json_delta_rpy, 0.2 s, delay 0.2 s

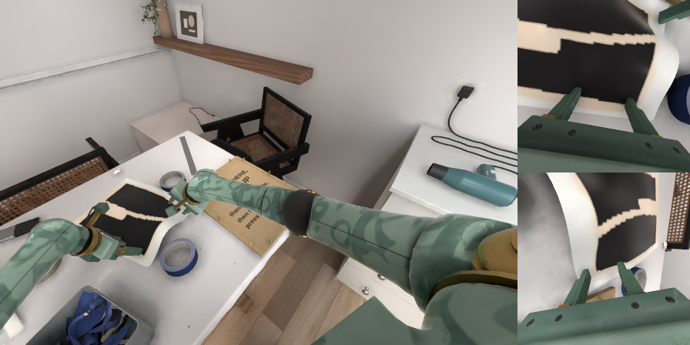R 661 -9 783, 50 42 -76, 57 50 65, 49. L 602 166 766, 25 -33 -91, -79 -61 0, 80. Base. Head -29 44. Camera 142 -39 1364, 63 -35 -69, -48 -88 0

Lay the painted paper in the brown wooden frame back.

{"right": {"position": {"x": -2.9, "y": -0.2, "z": 12.5}, "rotation": {"roll": 0.1, "pitch": -0.2, "yaw": 0.0}}}
